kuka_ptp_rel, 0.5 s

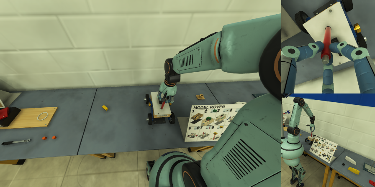R joints -5 7 123 -2 46 -23, 380 27 271, 1 -2 -100, 87 50 0, 10, tips 0 -17 146, 10 6 146, -10 6 147. Torso joints 322. Base. Camera 43 205 767, 62 -4 -78, -7 -100 0

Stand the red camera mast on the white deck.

PTP_REL {A1 0.01, A2 0.92, A3 0.66, A4 -0.06, A5 -1.58, A6 0.08}
GRIP(0.0)
